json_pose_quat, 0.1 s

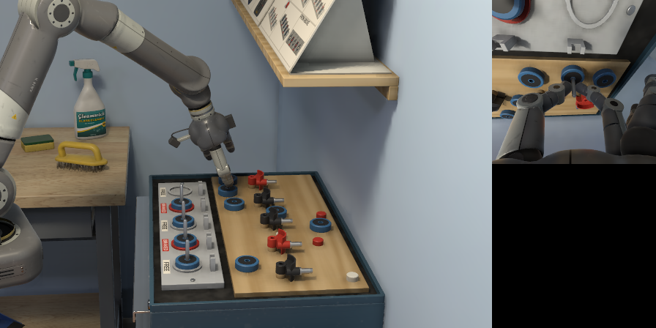R 670 97 62, 35 -4 -94, 33 94 8, 5, tips 0 -16 175, 30 123 158, 0 13 177, -30 123 158. Base. Camera -168 -1582 799, 44 83 -35, 89 -46 2
{"arm": {"position": [0.670, 0.097, 0.062], "rotation": [0.177, 0.174, 0.969, 0.009], "gripper": 0.005, "thumb": [0.000, -0.016, 0.175], "index": [0.030, 0.123, 0.158], "middle": [0.000, 0.013, 0.177], "ring": [-0.030, 0.123, 0.158]}, "base": [0.000, 0.000, 0.000]}

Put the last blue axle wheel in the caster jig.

{"arm": {"gripper": 0.000, "thumb": [0.000, -0.002, 0.169], "index": [0.030, 0.116, 0.163], "middle": [0.000, -0.007, 0.167], "ring": [-0.030, 0.117, 0.163]}}
